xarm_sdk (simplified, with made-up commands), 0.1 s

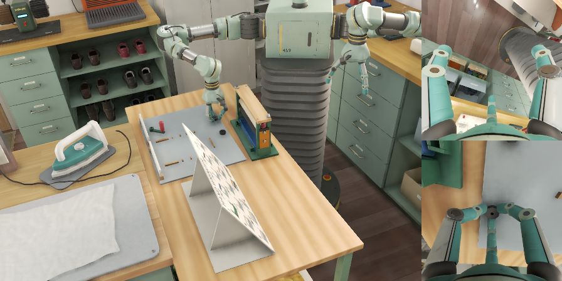R 340 -332 925, 0 0 -100, 19 -98 0, 22, tips 0 -18 146, 16 10 146, -17 10 146. L 400 210 1154, 0 0 -100, 0 -100 0, 142, tips 0 82 147, 71 -41 147, -71 -41 147. Base. Camera 1751 65 1875, -77 -23 -59, -23 97 -9
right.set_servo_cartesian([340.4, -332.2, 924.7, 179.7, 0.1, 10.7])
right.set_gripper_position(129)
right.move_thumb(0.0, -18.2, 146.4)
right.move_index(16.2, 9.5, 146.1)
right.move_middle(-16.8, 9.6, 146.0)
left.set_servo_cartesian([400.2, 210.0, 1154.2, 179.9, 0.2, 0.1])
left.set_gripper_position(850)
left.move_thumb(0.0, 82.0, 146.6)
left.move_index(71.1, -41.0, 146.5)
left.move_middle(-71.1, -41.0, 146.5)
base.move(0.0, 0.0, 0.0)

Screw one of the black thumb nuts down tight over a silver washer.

right.set_servo_cartesian([340.1, -332.4, 929.3, 179.7, 0.1, 10.7])
right.set_gripper_position(39)
right.move_thumb(0.0, -10.1, 143.1)
right.move_index(5.3, 3.8, 141.0)
right.move_middle(-6.3, 3.7, 140.9)
left.set_servo_cartesian([400.2, 209.9, 1154.3, 179.9, 0.1, 0.1])
base.move(0.1, -0.2, 0.0)
